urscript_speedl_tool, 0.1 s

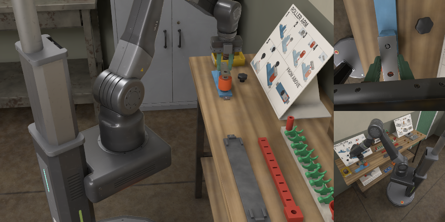R 208 790 1451, 0 100 0, 100 0 7, 31. Base. Camera 888, -1 56 83, 100 2 0

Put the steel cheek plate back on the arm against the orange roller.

speedl(in_tool([0.003, -0.001, 0.022, 0.00, 0.00, 0.00]), a=5)
rq_move(205)
set_base([0.000, 0.000, 0.00])
